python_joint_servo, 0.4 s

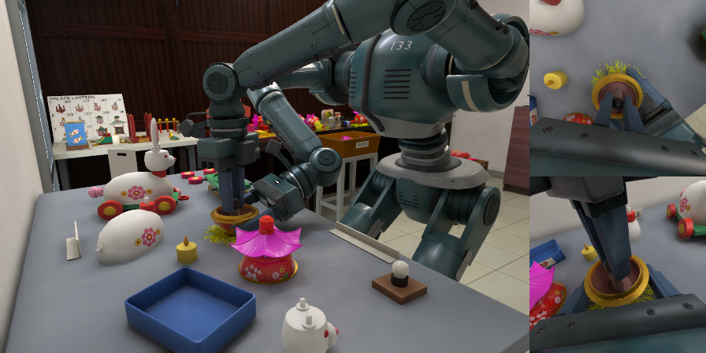R joints 91 -9 -126 88 -151 88 128, 538 46 22, 91 -15 -39, -16 -99 1, 84. L joints 109 7 -126 70 -58 67 163, 536 44 58, -1 0 -100, -93 -37 1, 18. Torso joints 257. Base. Camera 798 576 262, -51 -82 -26, -85 53 -3
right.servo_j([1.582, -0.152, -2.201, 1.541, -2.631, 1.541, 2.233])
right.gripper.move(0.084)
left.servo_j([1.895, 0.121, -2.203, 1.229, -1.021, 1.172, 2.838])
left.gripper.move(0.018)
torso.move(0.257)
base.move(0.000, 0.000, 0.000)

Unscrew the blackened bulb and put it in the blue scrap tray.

right.servo_j([1.583, -0.150, -2.201, 1.544, -2.631, 1.546, 2.236])
right.gripper.move(0.074)
left.servo_j([1.892, 0.124, -2.202, 1.225, -1.024, 1.173, 2.824])
left.gripper.move(0.031)
